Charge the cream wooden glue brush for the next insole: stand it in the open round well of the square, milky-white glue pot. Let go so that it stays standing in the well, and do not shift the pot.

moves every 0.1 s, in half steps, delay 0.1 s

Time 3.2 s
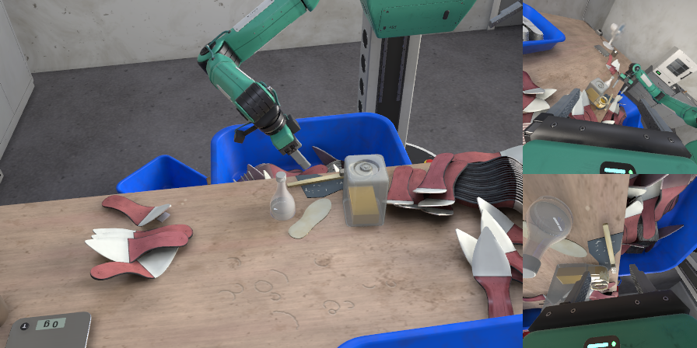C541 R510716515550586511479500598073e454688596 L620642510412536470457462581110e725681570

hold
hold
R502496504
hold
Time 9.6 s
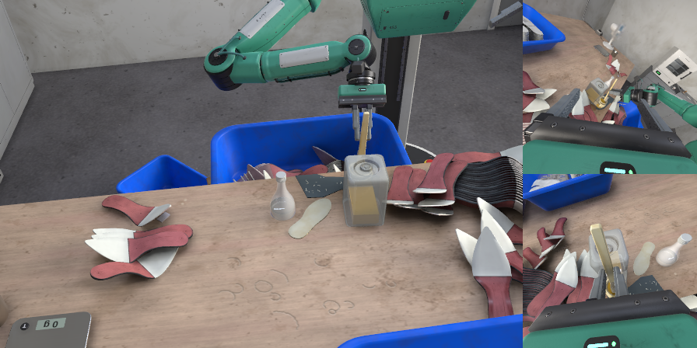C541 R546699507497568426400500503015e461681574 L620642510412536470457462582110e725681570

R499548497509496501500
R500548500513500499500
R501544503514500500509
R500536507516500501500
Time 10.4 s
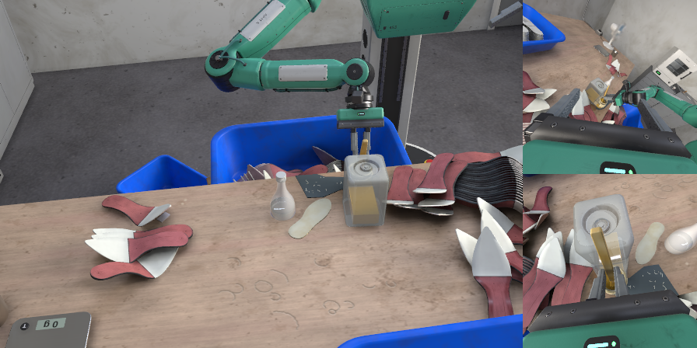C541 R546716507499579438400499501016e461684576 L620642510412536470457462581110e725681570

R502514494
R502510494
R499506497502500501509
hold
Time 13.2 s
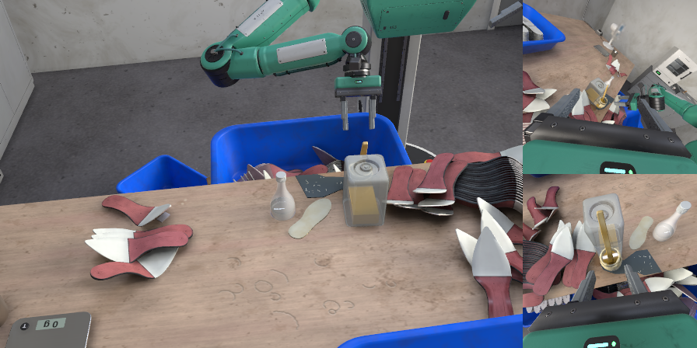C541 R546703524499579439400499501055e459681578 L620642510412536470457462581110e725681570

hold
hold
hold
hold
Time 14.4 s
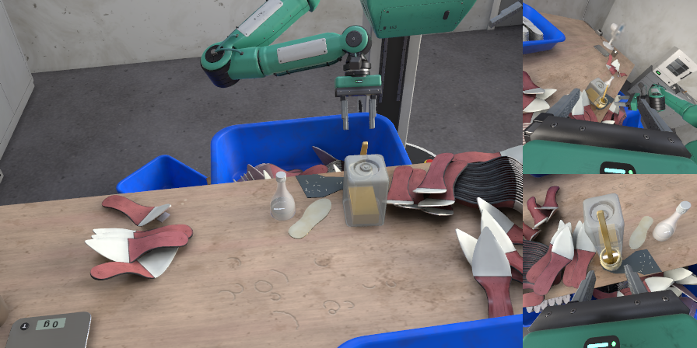C541 R546702524499579439400499501055e459681578 L620642510412536470457462582110e725681570

hold
hold
hold
hold
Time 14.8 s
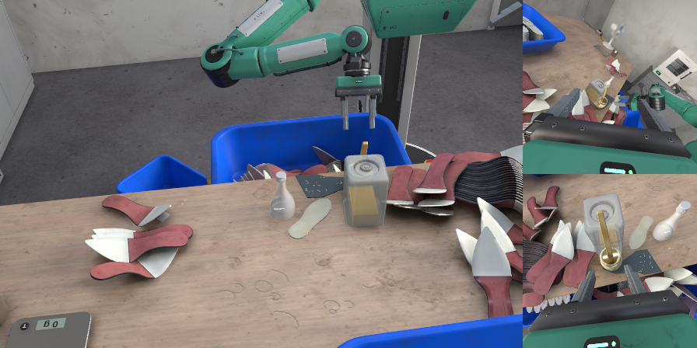C541 R546702524499579439400499501055e459681578 L620642510412536470457462582110e725681570

done
